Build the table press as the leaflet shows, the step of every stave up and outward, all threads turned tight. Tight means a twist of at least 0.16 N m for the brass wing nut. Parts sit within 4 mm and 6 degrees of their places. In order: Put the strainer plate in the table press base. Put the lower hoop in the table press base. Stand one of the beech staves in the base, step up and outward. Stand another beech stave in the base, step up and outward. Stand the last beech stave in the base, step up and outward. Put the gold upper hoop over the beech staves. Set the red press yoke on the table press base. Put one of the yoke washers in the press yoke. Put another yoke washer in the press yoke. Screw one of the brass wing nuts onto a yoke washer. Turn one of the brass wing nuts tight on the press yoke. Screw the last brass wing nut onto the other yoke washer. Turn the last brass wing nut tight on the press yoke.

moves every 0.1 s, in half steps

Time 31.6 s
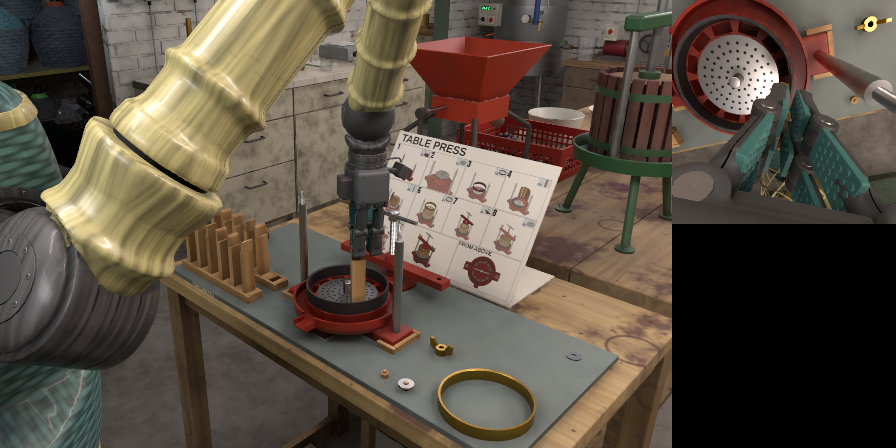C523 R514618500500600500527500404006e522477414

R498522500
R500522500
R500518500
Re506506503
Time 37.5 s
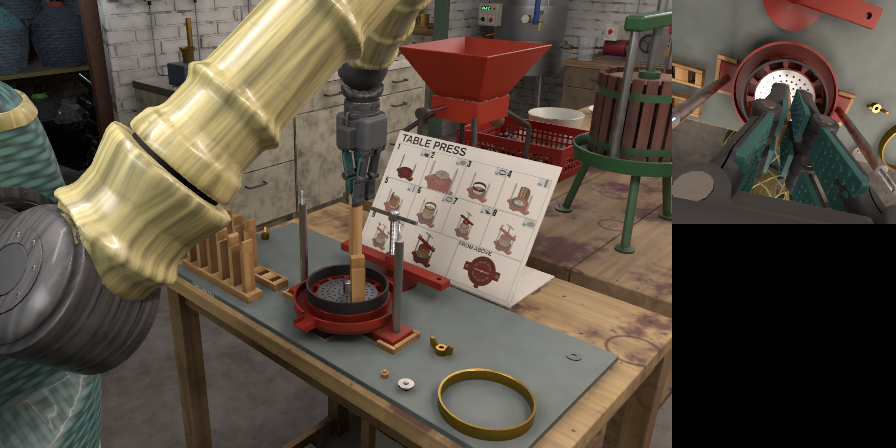C523 R514601523500600501571501430006e530485418

R536486417
R525498426
R513516449
R504534474
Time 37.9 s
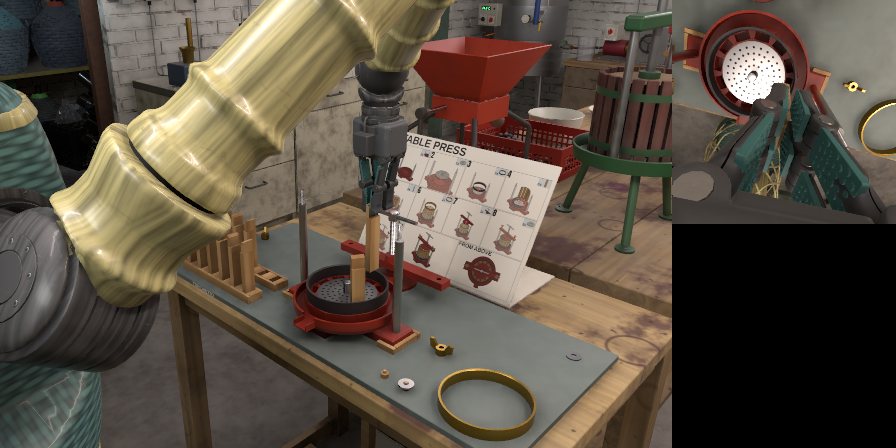C523 R520601507500600501571501430006e534483403

R501552492
R500560500e514522523
R498550500e514522519
R500532498e507512513
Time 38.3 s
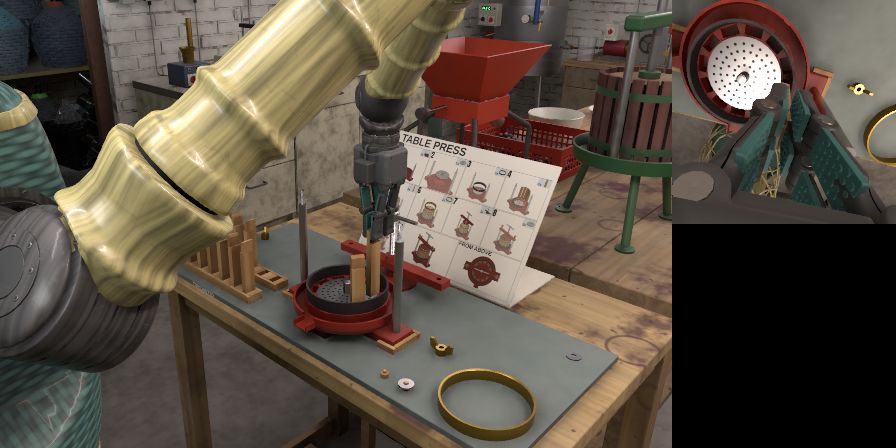C523 R520612506500600501571500430006e536487408

R498514498e501504506
Re500502502
hold
hold
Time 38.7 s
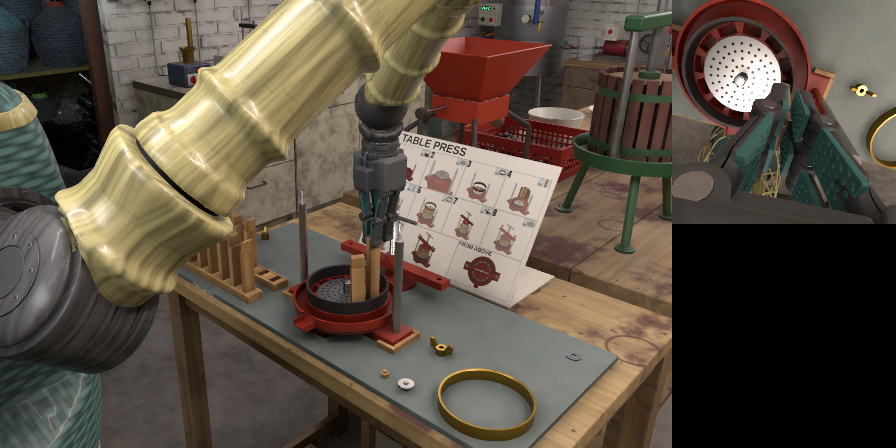C523 R520614506500600501571500430006e536488408

R502510500500498502500
R502518498
R502524498502500500500
R500524498
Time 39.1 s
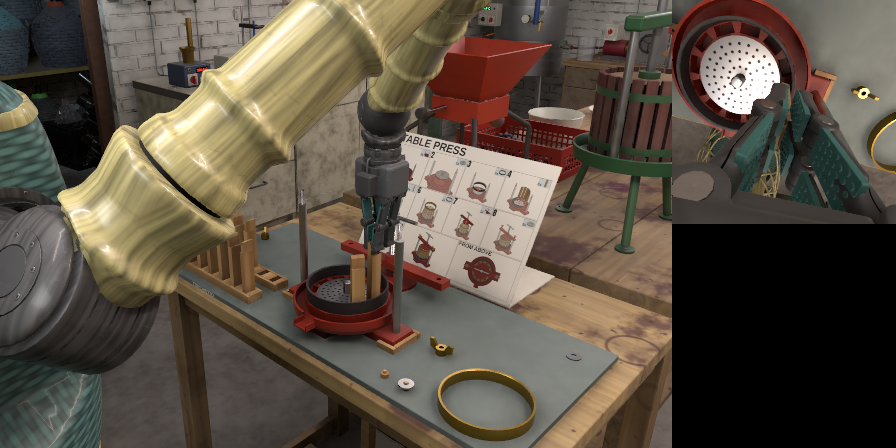C523 R521618506499600501572501431006e537489409

R498524500
R498522500
R498514500
R500504500
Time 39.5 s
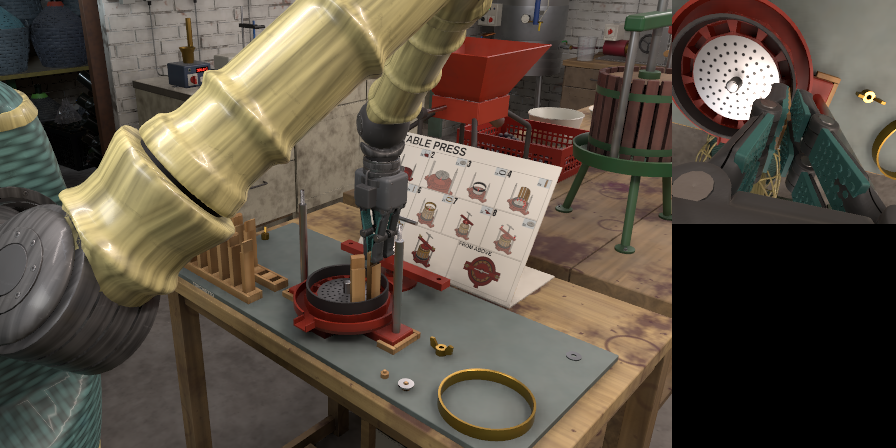C523 R521622506499600501572501430006e537490412

hold
hold
R498500502500500500517
hold
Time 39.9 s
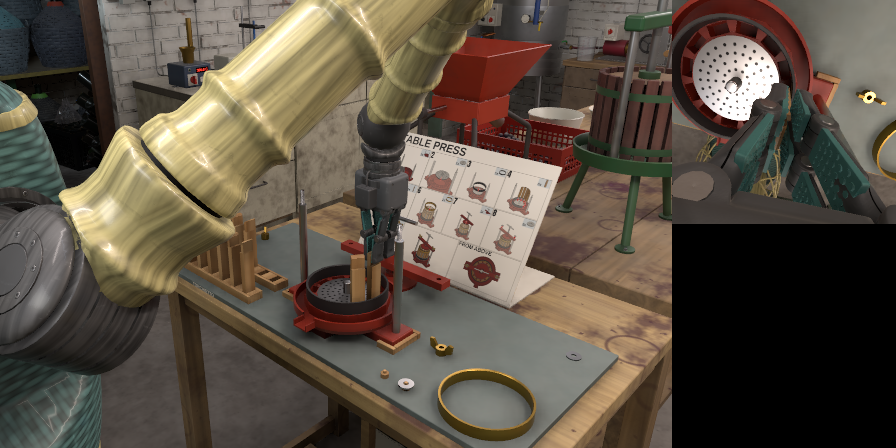C523 R521622506499600501572502430011e537490412

hold
hold
R500494498
R500474500
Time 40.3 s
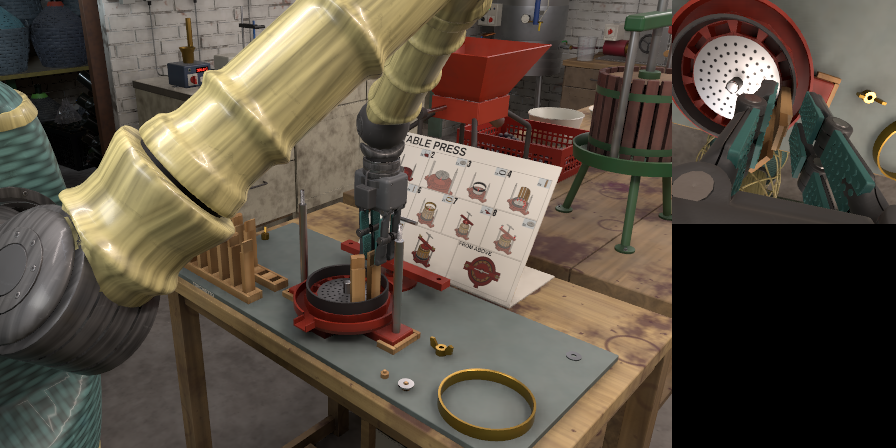C523 R520622506499600501572501430023e537490411

R496452502e496486478
R481444508e489480485
R462448517e478476502
R435460530e466476525
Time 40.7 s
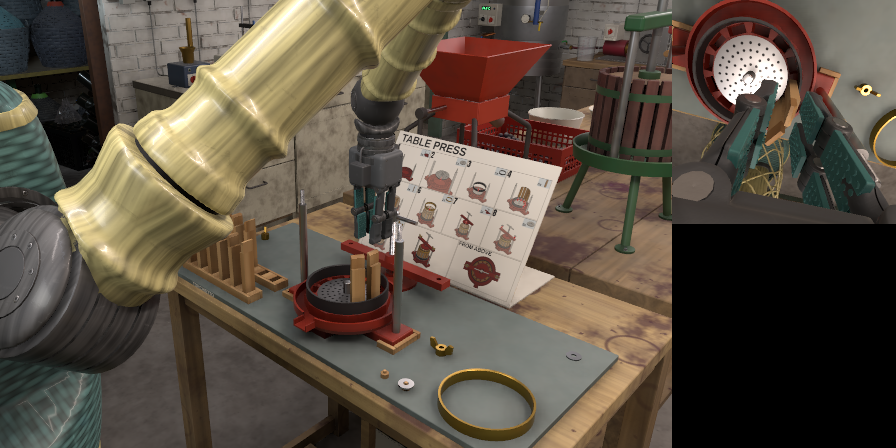C523 R517611507499600502572502430023e534486409

R414474538e458478544
R406484542e453480554
R406492540e453484558
R406498540e452490560
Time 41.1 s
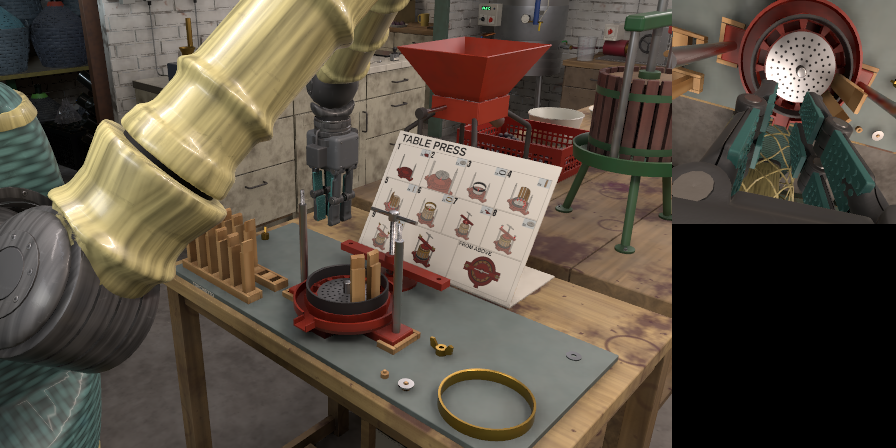C523 R497607516500600501572501430023e524481420

R406500542e450492562
R408504544e450496562
R407506546e448500564
R407510546e446504565
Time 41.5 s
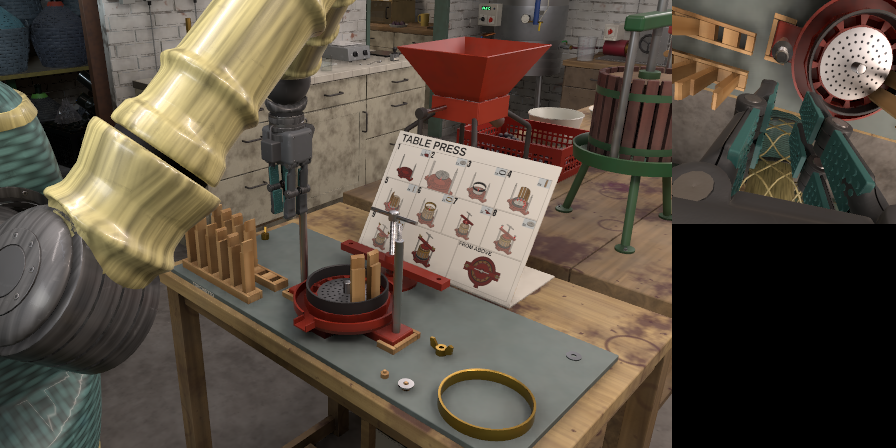C523 R477608525500600501572501430023e512480434

R409514548e446508567
R415522550e445516569
R423530553500502500500e447522570
R436548546e456532568
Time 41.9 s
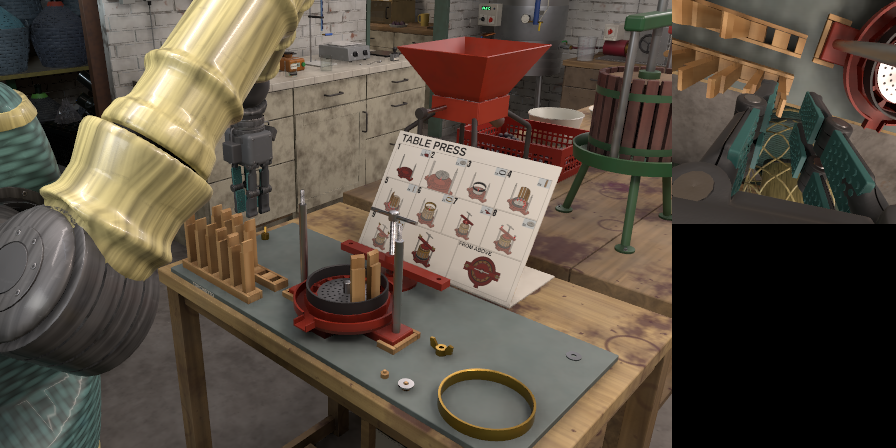C523 R458613536500600501571500430023e500483449

R455558536e466534561
R476562520e480532546
R493556507e491526531
R500544500e496520520
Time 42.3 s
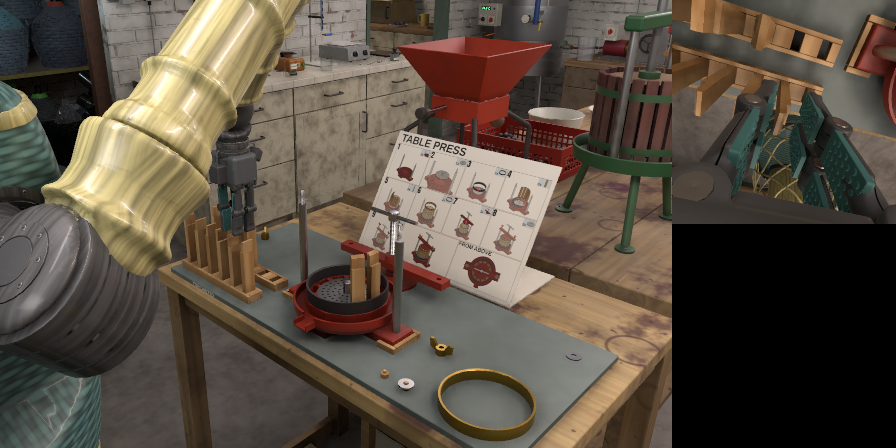C523 R451626541500600500571501430023e494490460

R502528498e499512510
hold
R500502500
R500500500500500500477
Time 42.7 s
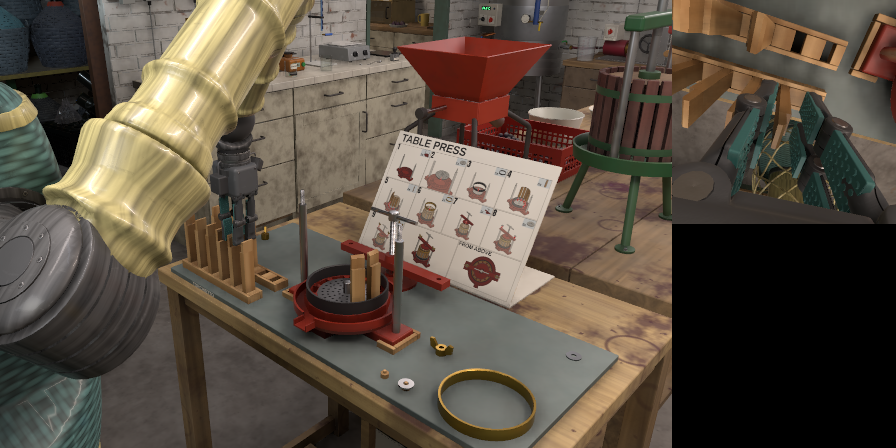C523 R451629541499600501571501430023e494492462

R500500500
hold
hold
hold
hold
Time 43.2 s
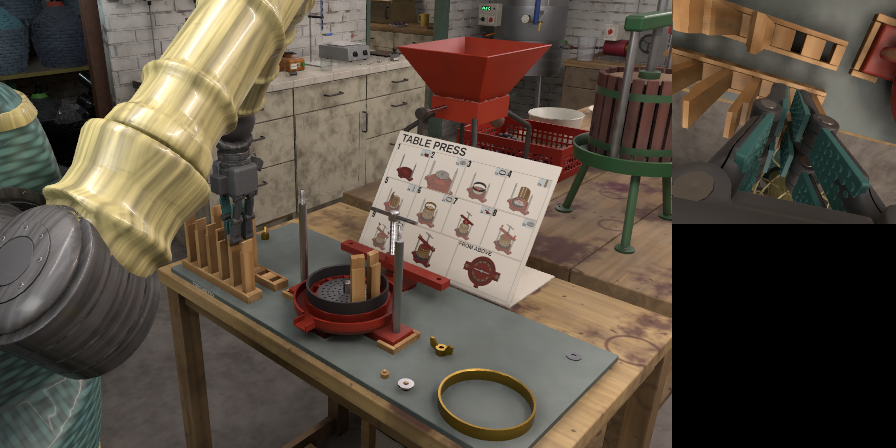C523 R451629541499600501571501430006e494492462

R500478500
R502456502500498500500
R513452511500494500500
R530460525500488500500e531506487
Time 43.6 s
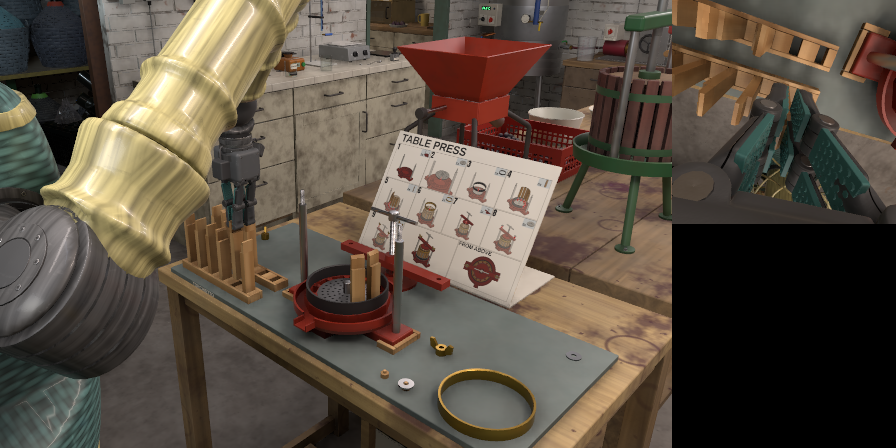C523 R453621543500600501574501432006e495489459

R557464539500484500500e547518486
R582464546500484500500e554524485
R595462533500484500500e558520477
R599462513500484500500e559512465
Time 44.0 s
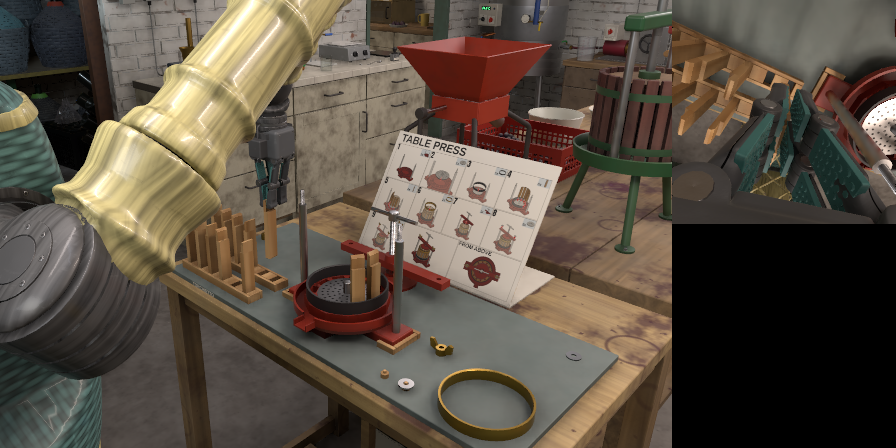C523 R471613551499600501581501442006e507493455

R601464491502486500500e561504451
R599466471500486498500e560498441
R595466452500486498500e559492431
R588470440500486500500e559488423
